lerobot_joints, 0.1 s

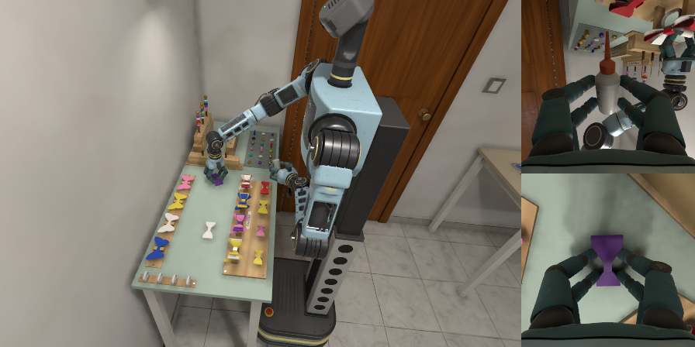R joints 39 31 -69 60 -125 63 -5, 477 -243 17, 0 0 -100, -82 -57 0, 25, tips 18 -21 131, 19 20 131, -19 20 131, -19 -20 131. L joints 3 18 -90 100 -65 -28 -16, 186 -187 167, 44 -84 -31, 89 46 0, 27, tips 19 21 131, 19 -23 131, -19 -22 131, -19 21 131. Torso joints 889. Base. Camera 223 795 963, 3 -76 -65, -99 -9 7
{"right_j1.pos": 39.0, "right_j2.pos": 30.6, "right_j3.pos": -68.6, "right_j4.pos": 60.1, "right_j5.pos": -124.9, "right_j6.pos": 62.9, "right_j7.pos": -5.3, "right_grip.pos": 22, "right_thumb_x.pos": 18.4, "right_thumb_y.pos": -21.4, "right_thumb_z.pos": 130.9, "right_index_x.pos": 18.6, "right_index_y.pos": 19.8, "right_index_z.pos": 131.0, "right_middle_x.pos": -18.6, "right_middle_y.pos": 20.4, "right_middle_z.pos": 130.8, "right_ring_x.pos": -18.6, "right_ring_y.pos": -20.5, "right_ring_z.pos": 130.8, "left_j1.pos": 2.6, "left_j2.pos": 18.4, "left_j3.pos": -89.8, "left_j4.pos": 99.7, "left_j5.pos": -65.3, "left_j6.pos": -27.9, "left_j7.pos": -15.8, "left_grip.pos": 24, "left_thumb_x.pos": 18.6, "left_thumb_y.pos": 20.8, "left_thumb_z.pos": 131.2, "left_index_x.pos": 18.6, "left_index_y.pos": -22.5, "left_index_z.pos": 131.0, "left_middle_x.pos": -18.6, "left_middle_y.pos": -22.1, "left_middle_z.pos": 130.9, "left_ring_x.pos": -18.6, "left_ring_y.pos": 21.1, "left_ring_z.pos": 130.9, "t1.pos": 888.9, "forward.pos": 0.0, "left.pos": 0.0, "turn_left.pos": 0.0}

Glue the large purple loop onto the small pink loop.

{"right_j1.pos": 39.4, "right_j2.pos": 32.9, "right_j3.pos": -68.4, "right_j4.pos": 64.6, "right_j5.pos": -124.9, "right_j6.pos": 65.1, "right_j7.pos": -3.5, "right_grip.pos": 9, "right_thumb_x.pos": 18.5, "right_thumb_y.pos": -19.6, "right_thumb_z.pos": 130.8, "right_index_x.pos": 18.6, "right_index_y.pos": 15.4, "right_index_z.pos": 129.5, "right_middle_x.pos": -18.6, "right_middle_y.pos": 16.8, "right_middle_z.pos": 130.2, "right_ring_x.pos": -18.6, "right_ring_y.pos": -16.0, "right_ring_z.pos": 129.3, "left_j1.pos": 2.6, "left_j2.pos": 18.4, "left_j3.pos": -89.8, "left_j4.pos": 99.7, "left_j5.pos": -65.3, "left_j6.pos": -27.9, "left_j7.pos": -15.8, "left_grip.pos": 11, "left_thumb_x.pos": 18.6, "left_thumb_y.pos": 16.6, "left_thumb_z.pos": 130.2, "left_index_x.pos": 20.6, "left_index_y.pos": -15.5, "left_index_z.pos": 129.0, "left_middle_x.pos": -17.6, "left_middle_y.pos": -15.2, "left_middle_z.pos": 129.0, "left_ring_x.pos": -18.6, "left_ring_y.pos": 14.2, "left_ring_z.pos": 129.0, "t1.pos": 889.0, "forward.pos": 0.0, "left.pos": 0.0, "turn_left.pos": 0.0}
